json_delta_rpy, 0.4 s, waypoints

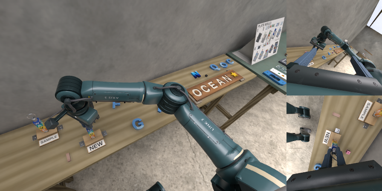R 520 14 131, 1 0 -100, 90 43 1, 14. L 352 203 339, 37 -93 -7, -85 -37 38, 110. Base. Camera 218 28 632, 46 -44 -77, -61 -79 9

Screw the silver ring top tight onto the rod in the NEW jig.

{"right": {"position": {"x": 0.2, "y": -0.1, "z": 0.0}, "rotation": {"roll": 0.5, "pitch": 0.3, "yaw": -52.7}, "grip": 0.08}}
